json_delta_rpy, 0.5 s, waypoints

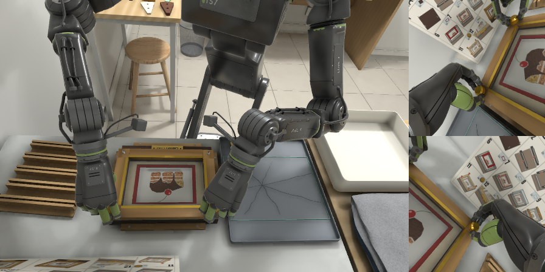R 619 -50 857, 0 0 -100, 79 62 0, 16, tips 14 31 124, 24 63 125, 6 62 125, -10 40 60, -21 40 54. L 518 160 857, 0 0 -100, -98 18 0, 16, tips 15 -31 123, 24 -63 125, 6 -61 124, -10 -40 61, -21 -39 55. Base. Camera 828 210 1452, -64 -20 -75, -39 92 9

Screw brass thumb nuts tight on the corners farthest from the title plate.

{"right": {"position": {"x": 0.0, "y": -0.2, "z": -1.3}, "rotation": {"roll": 0.0, "pitch": 0.0, "yaw": -45.6}, "grip": 0.01, "thumb": {"thumb_x": 2.3, "thumb_y": 14.0, "thumb_z": -4.3}, "index": {"index_x": -1.5, "index_y": -7.7, "index_z": -2.1}, "middle": {"middle_x": -0.3, "middle_y": -6.1, "middle_z": -2.0}, "ring": {"ring_x": 0.0, "ring_y": 1.0, "ring_z": -2.5}, "little": {"little_x": 0.0, "little_y": 1.0, "little_z": -2.0}}, "left": {"position": {"x": 0.9, "y": 0.3, "z": 0.0}, "rotation": {"roll": -0.2, "pitch": 0.0, "yaw": -45.1}, "grip": 0.01, "thumb": {"thumb_x": 1.7, "thumb_y": -12.8, "thumb_z": -3.9}, "index": {"index_x": -1.6, "index_y": 9.5, "index_z": -2.9}, "middle": {"middle_x": 0.2, "middle_y": 5.2, "middle_z": -2.1}, "ring": {"ring_x": 0.1, "ring_y": -0.9, "ring_z": -3.3}, "little": {"little_x": -0.1, "little_y": -1.0, "little_z": -3.1}}, "base": {"forward": -0.1, "left": -0.2, "turn_left": 0.0}}
